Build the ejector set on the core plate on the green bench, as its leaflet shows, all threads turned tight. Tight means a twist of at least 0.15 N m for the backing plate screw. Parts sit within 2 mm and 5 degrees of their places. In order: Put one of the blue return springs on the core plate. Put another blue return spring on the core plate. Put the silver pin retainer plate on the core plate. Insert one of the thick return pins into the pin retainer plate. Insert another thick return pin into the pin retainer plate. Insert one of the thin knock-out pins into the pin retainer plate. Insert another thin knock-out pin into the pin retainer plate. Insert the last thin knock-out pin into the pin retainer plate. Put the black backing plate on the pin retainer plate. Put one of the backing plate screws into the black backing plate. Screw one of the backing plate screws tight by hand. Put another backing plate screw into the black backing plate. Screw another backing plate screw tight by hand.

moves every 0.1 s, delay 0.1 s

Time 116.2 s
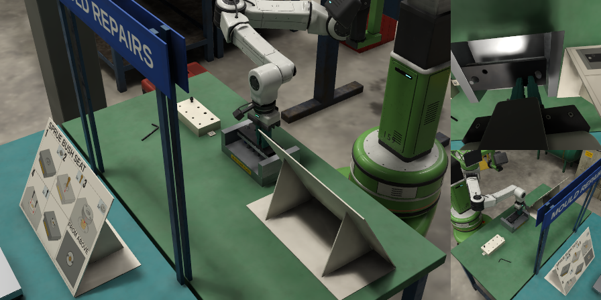C537 R519787627500600500555500417011e494714708

R500500500500554500500
R500500500500554500500e500498501
R500500500500554500500
R500500500500554500500e500499500
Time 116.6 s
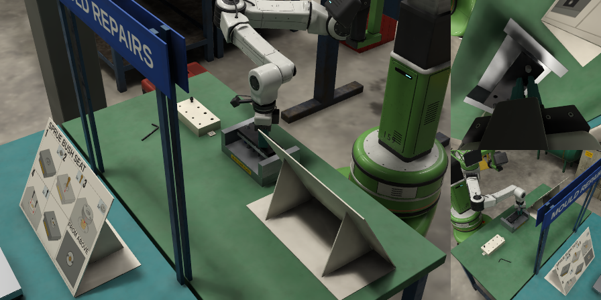C537 R519787627500600500478500402011e494714708

R500500500500554500500
R500500500500554500500e500498500
R500500500500554500500
R500500500500554500500e501496498
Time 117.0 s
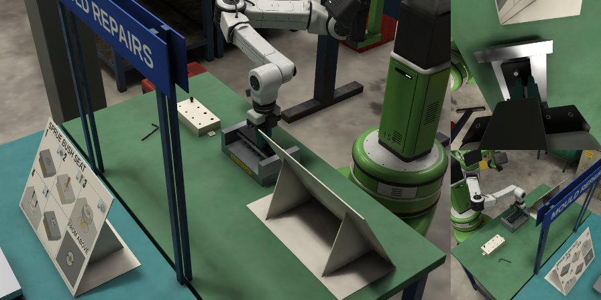C537 R519787627500600500414500448011e494714708

R500500500500554500500
R500500500500554500500
R500500500500554500500e500498500
R500500500500554500500
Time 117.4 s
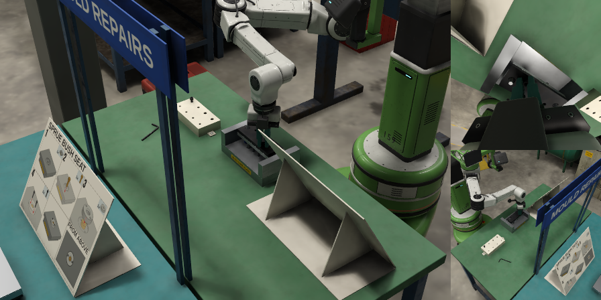C537 R519787627500600500403500526011e494713708

R500500500500554500500e500497501
R500500500500554500500
R500500500500554500500e500498501
R500500500500554500500
